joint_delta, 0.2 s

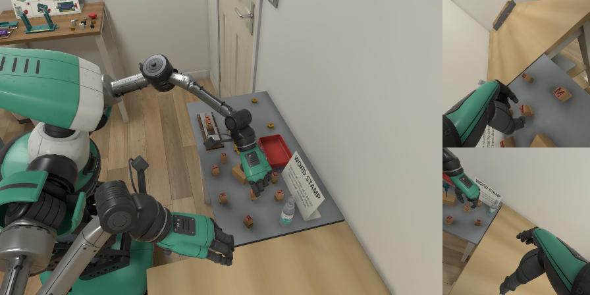R joints 141 85 -79 114 -89 94 -151, 490 -359 226, 0 0 -100, 100 0 0, 96, tips 15 -12 123, 21 106 124, 4 106 125, -13 107 122, -28 104 102. L joints 130 7 -110 62 127 -47 -36, 663 -107 57, 17 4 -99, -21 98 0, 19, tips 15 -23 124, 15 -71 125, 6 -43 74, -10 -40 66, -22 -39 59. Torso joints 80. Camera 520 -605 765, 6 69 -72, 99 -10 -1

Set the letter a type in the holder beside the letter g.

L480500505495496507488501t500500500i499501500m500500500r500500500l500500500
